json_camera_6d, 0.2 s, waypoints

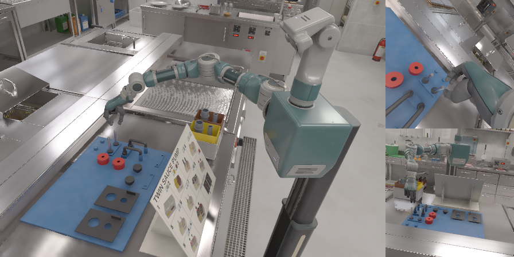R -357 -30 1301, -7 83 56, -100 -2 -9, 20, tips 15 29 124, 23 64 126, 6 65 126, -10 40 66, -21 39 59. Base. Camera 892, 8 -82 -57
{"arm": {"position": [-0.357, -0.030, 1.301], "rotation": [0.060, 0.564, -0.824, -0.996, -0.021, -0.086], "gripper": 0.020, "thumb": [0.015, 0.029, 0.124], "index": [0.023, 0.064, 0.126], "middle": [0.006, 0.065, 0.126], "ring": [-0.010, 0.040, 0.066], "little": [-0.021, 0.039, 0.059]}, "base": [0.000, 0.000, 0.000]}

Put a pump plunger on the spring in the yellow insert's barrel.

{"arm": {"position": [-0.365, -0.013, 1.314], "rotation": [0.042, 0.567, -0.823, -0.997, -0.035, -0.075], "gripper": 0.020, "thumb": [0.015, 0.029, 0.125], "index": [0.023, 0.064, 0.125], "middle": [0.006, 0.065, 0.126], "ring": [-0.010, 0.040, 0.066], "little": [-0.021, 0.039, 0.059]}, "base": [0.000, 0.000, 0.000]}
